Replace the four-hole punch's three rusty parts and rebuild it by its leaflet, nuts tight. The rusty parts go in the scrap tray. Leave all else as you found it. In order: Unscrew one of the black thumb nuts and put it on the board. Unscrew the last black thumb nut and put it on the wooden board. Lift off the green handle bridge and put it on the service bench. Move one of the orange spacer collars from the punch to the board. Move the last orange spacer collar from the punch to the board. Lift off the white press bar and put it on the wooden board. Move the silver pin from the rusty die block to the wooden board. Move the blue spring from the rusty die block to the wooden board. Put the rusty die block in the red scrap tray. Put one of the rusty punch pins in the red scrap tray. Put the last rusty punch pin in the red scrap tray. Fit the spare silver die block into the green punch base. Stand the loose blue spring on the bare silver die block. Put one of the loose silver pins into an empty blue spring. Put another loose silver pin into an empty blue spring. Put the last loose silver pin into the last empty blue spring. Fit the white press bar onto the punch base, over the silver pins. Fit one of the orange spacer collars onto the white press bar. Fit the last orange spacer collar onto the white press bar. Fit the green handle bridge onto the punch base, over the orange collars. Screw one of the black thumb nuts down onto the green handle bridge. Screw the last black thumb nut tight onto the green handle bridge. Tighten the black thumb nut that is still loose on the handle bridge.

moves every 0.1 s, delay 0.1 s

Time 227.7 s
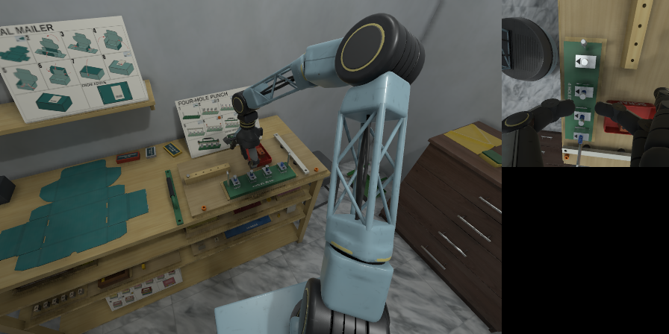C545 R492671427501600492460508591031t500471658i530622659m500526660r470622659e553540360

R450503499501501500500e473509512
R450504498r500502498e474510512
R450504498502500501500r500505496e471510510
R449504498r500505496e470510509
R450504497r500503497e469512509
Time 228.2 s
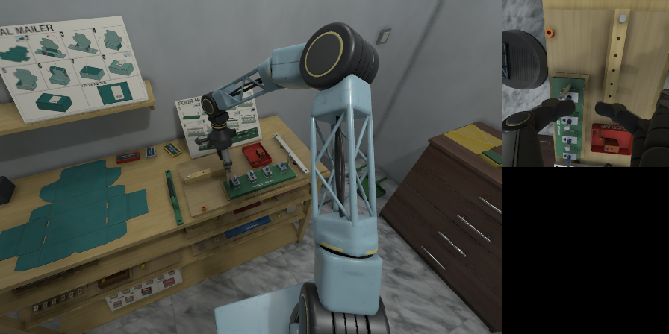C545 R465673427501600493461507592031t500472658i530625657m500526660r470624658e537546366

R450504499502500500500e468512508
R450504499e468513507
R450505498502500501500e467514506
R453508498502500501500r500503497e468516506
R462519499
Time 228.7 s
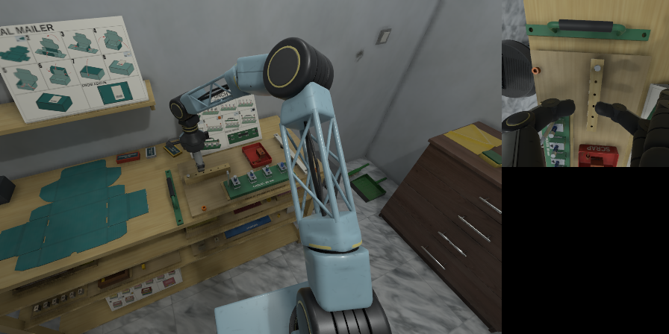C545 R437675426501600496461505592031t500472658i530625657m500526660r470622659e519554370

R474530499502500501500
R488530500r500504496
R497520500
R501510500
hold
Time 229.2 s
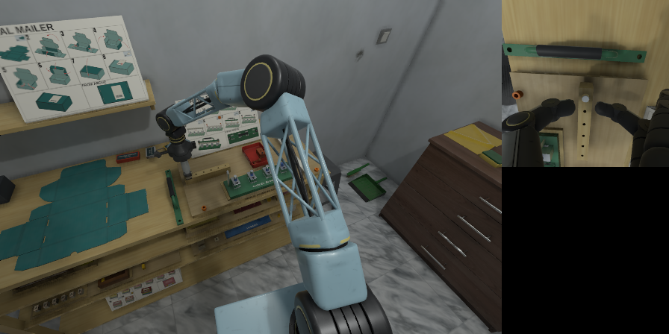C545 R427688426501600497461503592031t500472658i530625657m500526660r470622659e511561373

hold
hold
hold
hold
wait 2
R500506501t500504500m500497500r500503498
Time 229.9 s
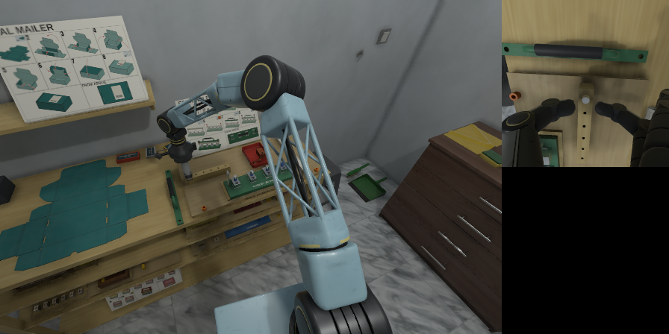C545 R428688426501600498461502592031t500472658i530625657m500526660r470622659e512561373

R500511502t500505500m500495500
R500512502500500499500t500505500
R500509501t500504500m500495500
R500505499t500503500m500495500
Rt500503500m500495500
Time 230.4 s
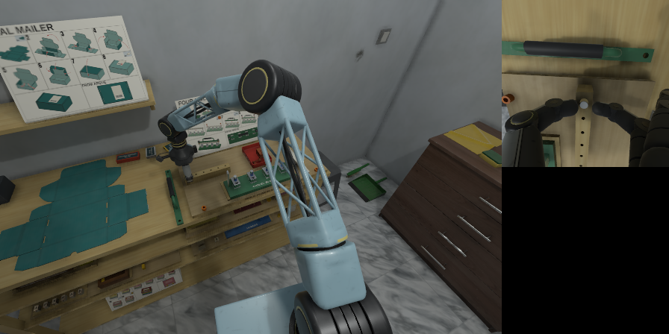C545 R428693427501600498461503592019t500477658i530625657m500519660r470624657e510564374

Rt500503500m500495500
R500500500t500504499m500495500
Rt500504499m500495500
Rt500504499m500495500
Rt500499500m500499500
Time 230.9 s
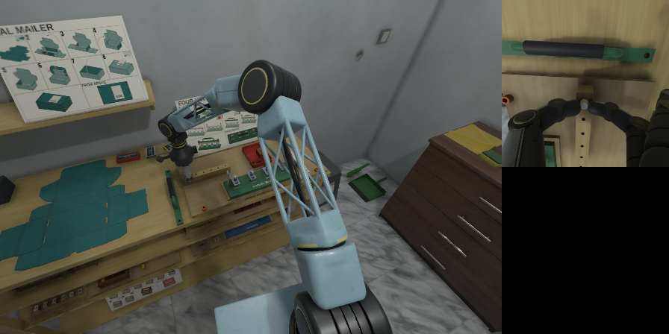C545 R428693427501600498461503592009t500481658i530625657m500513661r470625657e510564375

Rt500501499i500499501m500496498r500498502
Ri500496503m500495497r500493506
Rt500504498i500494505m500494497
R500498500i500494505m500495498r500492506
R500495500t500503499i500492506m500496498r500493506
R500492500t500503499m500495498r500493505
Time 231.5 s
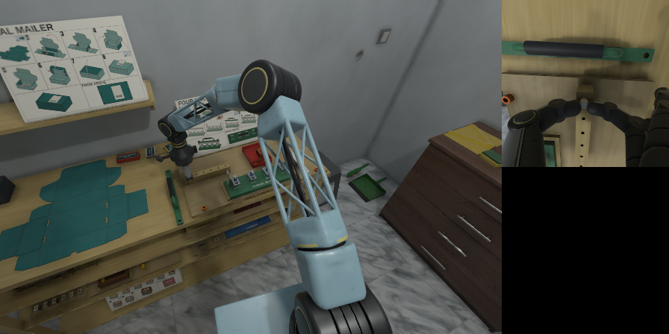C545 R428692427501600498461503592008t500481658i530617663m500512660r470616664e510563374

R501489500t500504498i500494505m500494497r500493505e505496499
R500485500t500505498i500493505m500493497r500497502
R500481500i500493504m500492496r500495503
R500479500t500506498i500497502m500491496r500494504
R502480500t500506497i500495503m500491495r500493504
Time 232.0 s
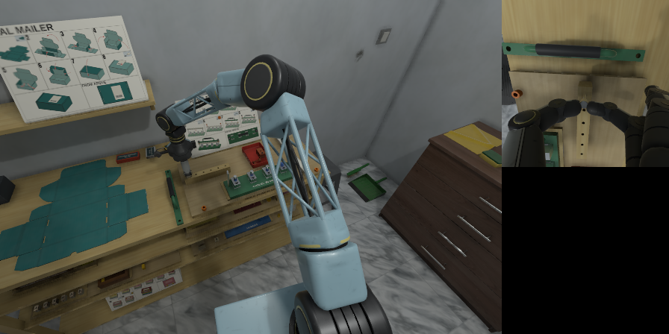C545 R428684427501600498461502592007t500481658i530607670m500512660r470608670e512559372

R511481502i500493504r500493504
R522482503i500494503
R536487505i500496502r500495503e528487496
R547494507i500496502r500496502
R552497508i500495502
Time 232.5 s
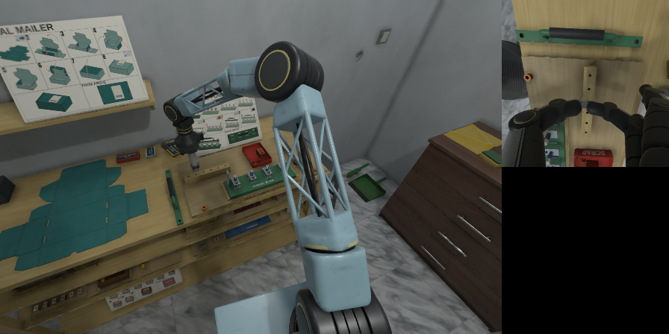C545 R443676429501600498461502592007t500482658i530601674m500512660r470600675e523552369

R552496508
R552497507i500496501r500498501e534489495
R553497508e534491495
R553497508e532491493
R551497507e530492492
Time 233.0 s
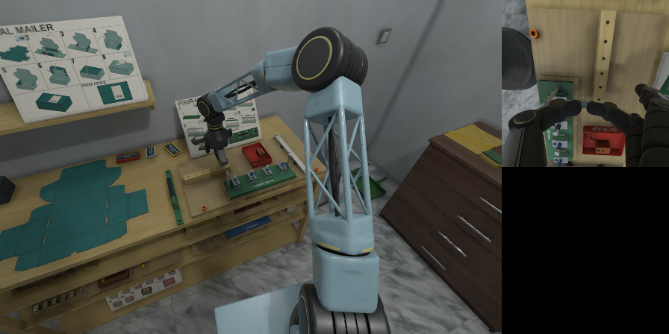C545 R471674433501600498461502592007t500482658i530595676m500512660r470597676e542545365

R551497508e529492492
R552497508e529493491
R552497508e529494491
R552497507e528495491
R553497508e527496490
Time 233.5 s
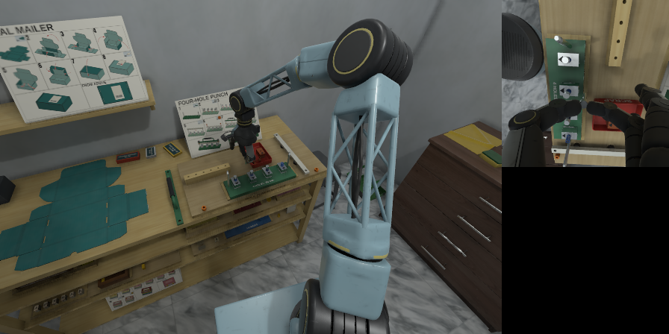C545 R500673437501600498461502592007t500482658i530595676m500512660r470597676e558542360

R553497508e526498490
R552497507e526498491
R551497507e525498491
R550497508e523500492
R546499507500500499500e521502493
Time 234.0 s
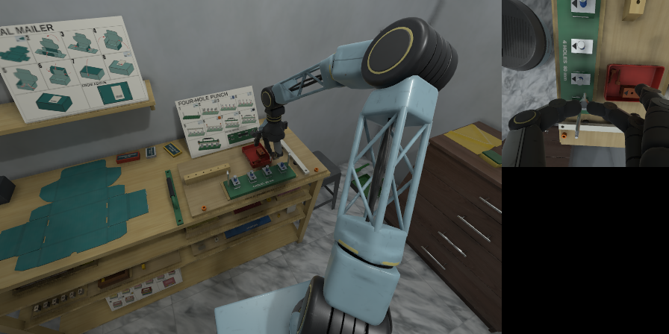C545 R528671440501600497461503592007t500482658i530595676m500512660r470597676e572541355

R532506505e515504498
R517511503e507505503
R506509501
R501503500
hold
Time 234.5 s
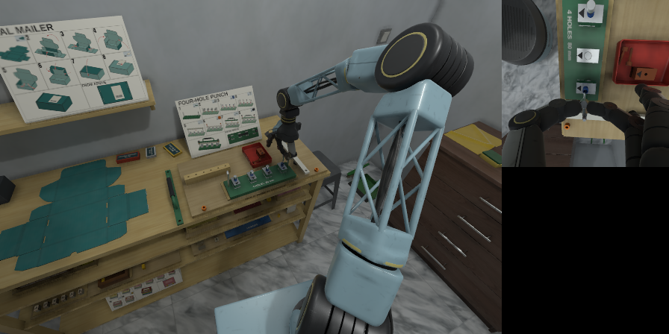C545 R538675442501600497461503592007t500482658i530595676m500512660r470597676e577543355

hold
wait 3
R500501500
R500503501499500501500
R500505502
R500506502499500501500
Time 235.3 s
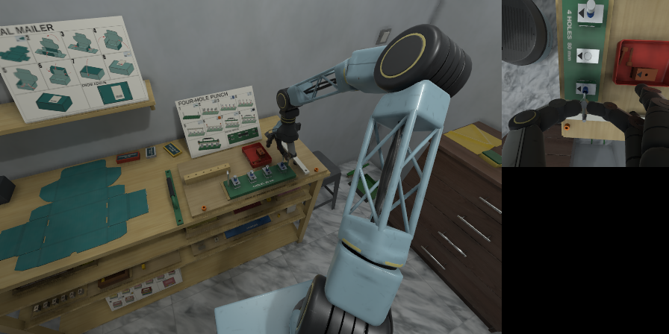C545 R538676442501600496461504592007t500482658i530595676m500512660r470597676e577544356

R499506500499500501500
R500506500
R500505500
R500505500
R500505500
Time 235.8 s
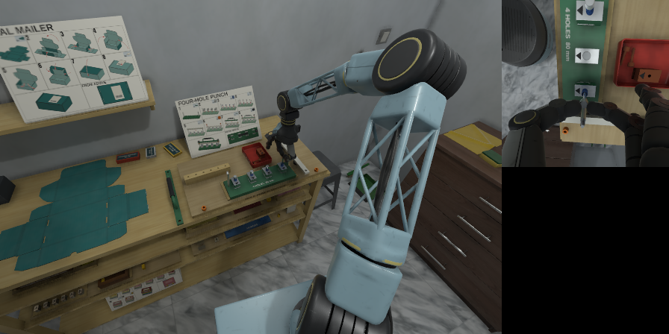C545 R538679443500600496461504592007t500482658i530595676m500512660r470597676e578546358

R500506500
R500505500
R500505500
R500506500
R500506499
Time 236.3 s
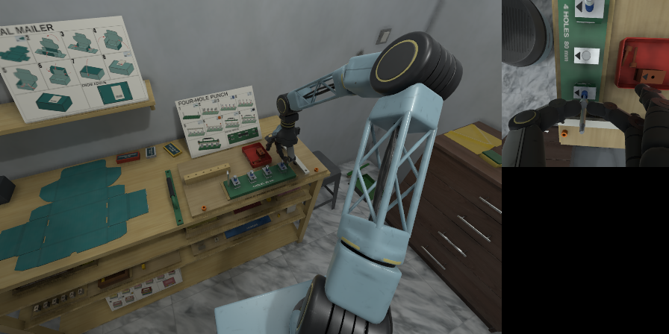C545 R538682443500600496461504592007t500482658i530595676m500512660r470597676e577547359

R500505499
R500505500
R500506500
R500506500
R500505500
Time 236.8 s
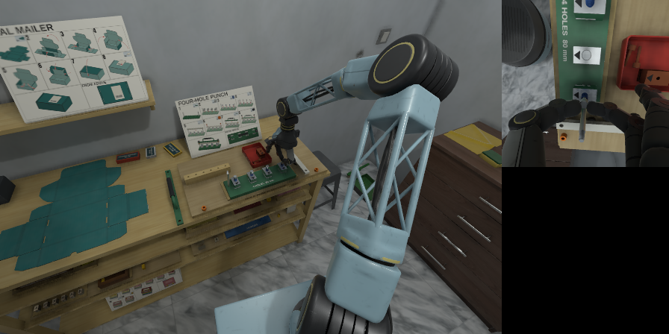C545 R538685442500600496461504592007t500482658i530595676m500512660r470597676e577548360

R500503500
hold
hold
R500500500i500500501r500499500
R500501500t500502499m500496498
Rt500499500i500499500m500501500r500501500
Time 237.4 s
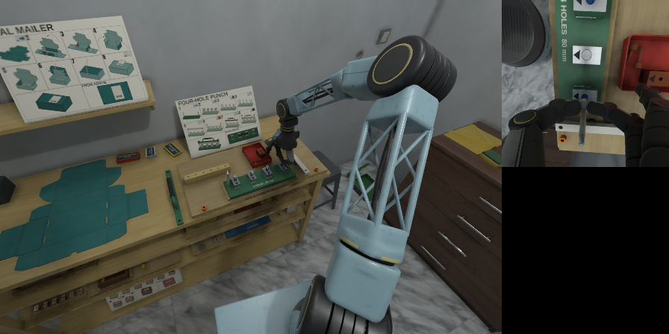C545 R538686442500600496461504592007t500482658i530596676m500512660r470595676e577549361

Ri500499500r500501500
hold
R500499500t500498500m500502500
R500494500t500497500i500503499m500503500r500501499
R500487500t500494500i500508496m500507500r500506497
R500479500t500492500i500517491m500510500r500515491
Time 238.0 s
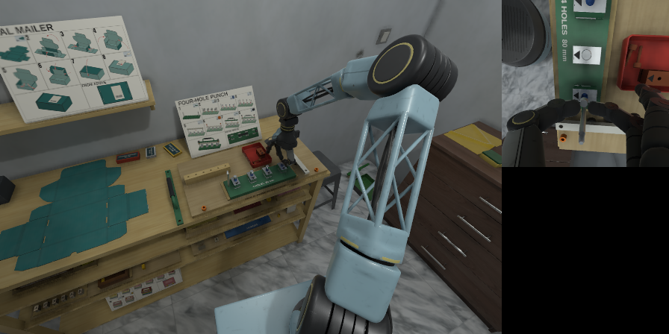C545 R538684442500600496461504592014t500478658i530597675m500516660r470598675e577547360

R500476500t500490500i500517490m500512500r500520487e502491491
R500484500i500516490r500519487
Rt500496500i500514490m500506500r500514489
R499500500i500511491r500508493
Ri500507494r500504496
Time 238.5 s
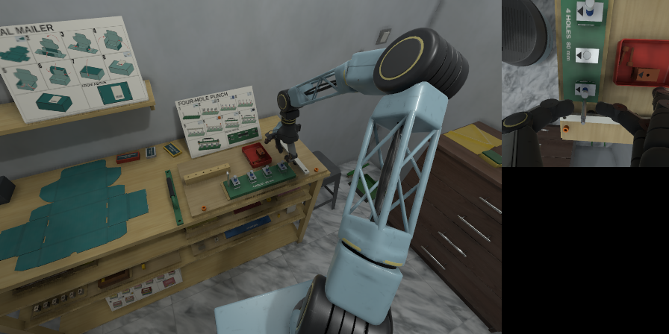C545 R538677442500600496461504592035t500469658i530621660m500528660r470621660e578545357

hold
Ri500502498r500502499
Rt500498503m500502502
Rt500485513m500515512
Rt500462520m500538519
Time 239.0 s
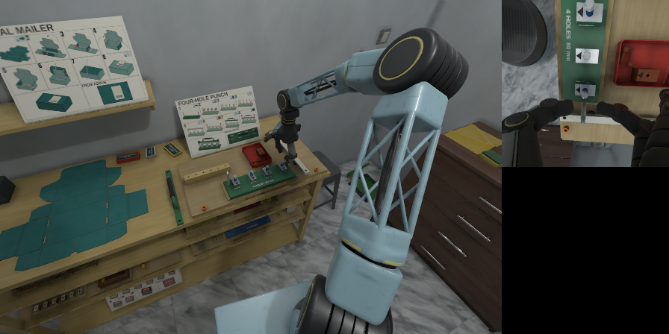C545 R538677442500600496461504592042t500466662i530624657m500532664r470625657e578545357

Rt500448516m500548516
Rt500456508m500542507
Rt500474500m500528499
Rt500485497m500515498
hold
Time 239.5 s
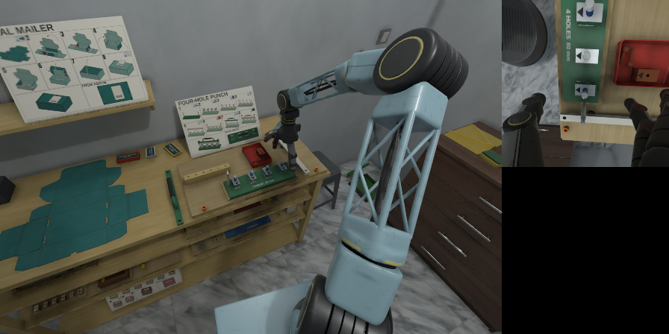C545 R538677442500600496461504592152t500412678i530624657m500588679r470625657e578545357

hold
R500496500t500501499m500496500
R501492501t500506500m500492500
R503486505t500509500m500489500
R505484511500502500500t500510499m500490499
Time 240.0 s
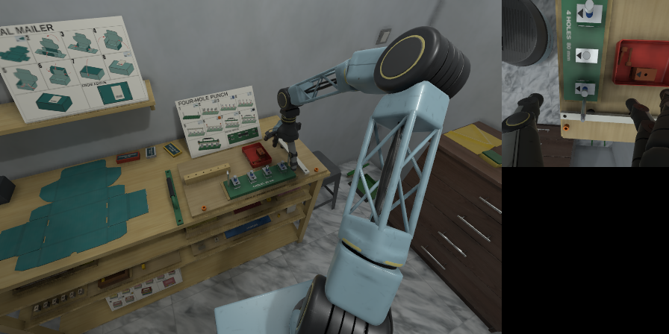C545 R538674443500600496461504592145t500414677i530624657m500582679r470625657e578544356

R508488518500513500500t500510499m500490499
R510494522501526500500t500508499m500490499
R511496524502532500500t500507500m500489500e493504506
R510496523502533500500t500506500m500489500
R511497523502534500500t500507500m500489500
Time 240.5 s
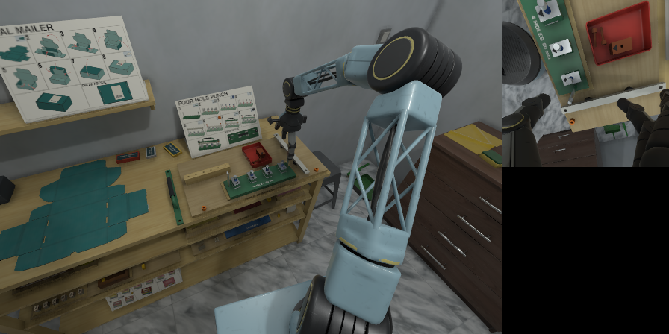C545 R543669455498600498506502600117t500426676i530624657m500566678r470625657e574545359

R510497524502534499500t500508500m500488500
R510496524502533499500t500508499m500488500
R510497524502533499500t500508499m500488500e488506509
R511501523502533498500t500509500m500488500e488509511
R510507521502533498500t500509500m500488500e487511513
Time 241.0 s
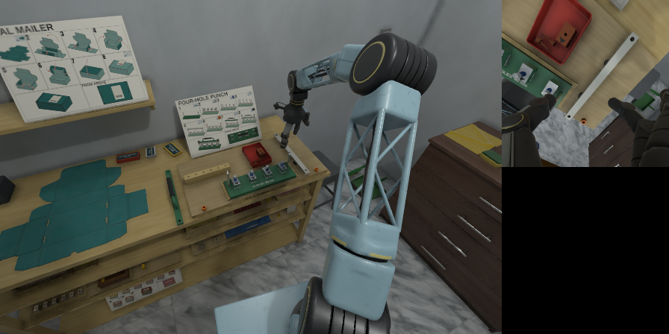C545 R549668468500600501566499576089t500437676i530624657m500549678r470625657e567549364

R506515516501533498500t500510500m500488500
R504523510501531498500t500510500m500488500
R501535505501520499500t500509500m500488500
R500542501501508499500t500510500m500490500
R500537500501502499500t500511500m500495500
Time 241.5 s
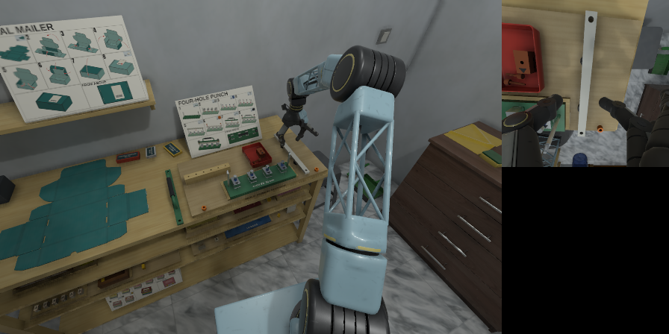C545 R551683473503600501592496540059t500449676i530624657m500532678r470625657e561557372

R500525499t500512500m500497500
R500512499t500512500
Rt500512500
R500500500500500500500t500501500m500498500
Rt500502499i500498502m500493498r500499501
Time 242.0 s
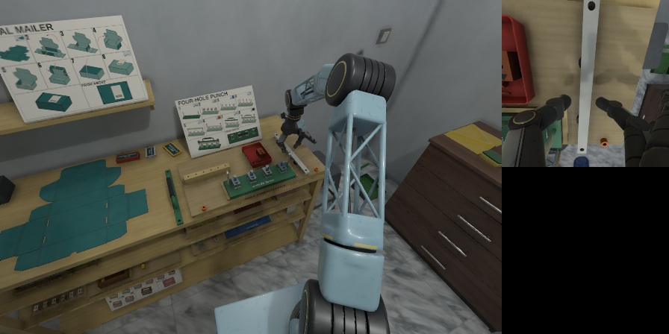C545 R551690473504600502592496539041t500464676i530624657m500529678r470625657e560560374

Rt500502500i500501500m500500501r500500499
Rt500505500m500501501
Rr500501499
Rt500501500m500501500
Rt500503500m500501500r500503497
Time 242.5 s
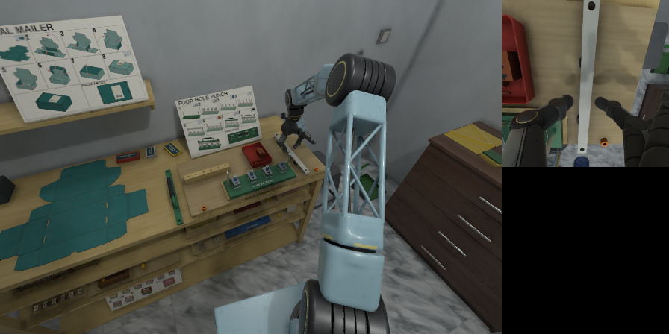C545 R551690473504600502592496539037t500467676i530625657m500528678r470622660e560560374

Rt500502500r500504496
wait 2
R501507500t500501500m500498500r500504497
R502513500t500505500m500494500e505507504
R501515500
R501511500m500494500
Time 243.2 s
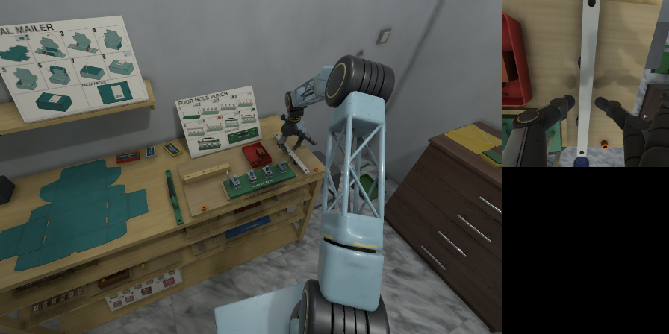C545 R552694473504600501592496539031t500471676i530625657m500525678r470624658e561562376

R499506500t500505500m500494500
Rm500494500
Rt500504500m500499499
Rt500499500m500498499
R500500499t500508497i500498502m500485494r500497503
Rt500517493i500494505m500471487r500493506
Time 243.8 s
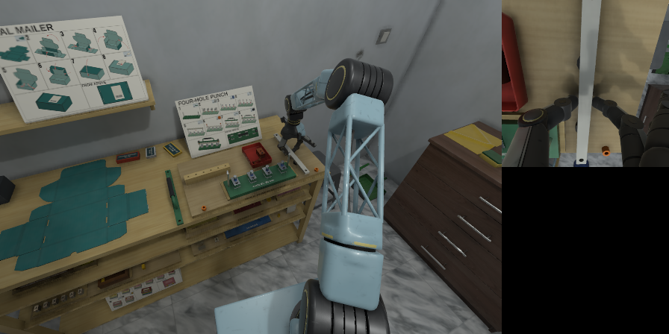C545 R552696473504600502592496539022t500476676i530625657m500521678r470625657e561563376

R500497500t500524490i500492507m500462481r500493506
R500492500i500492506m500465482r500492506
R500484500t500524490i500492506r500492506
R500475500i500492506r500492506
R500461500i500492505r500492505
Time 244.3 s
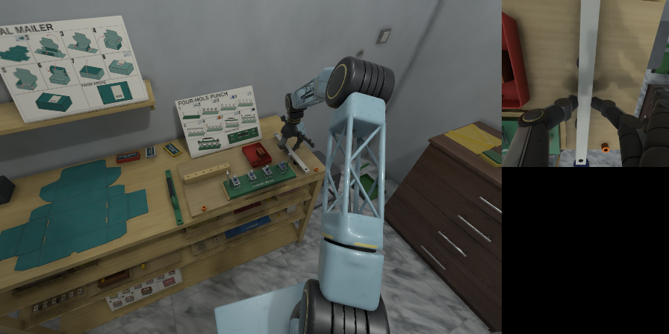C545 R552692473504600502592496539017t500477675i530614665m500517677r470614666e561560374

R499450499i500492505m500465482r500492505
R493448493i500492505r500492505e499474481
R486455485500499500500i500492505r500492505
R479471477499491500500i500492504r500493504
R471486471499480500500
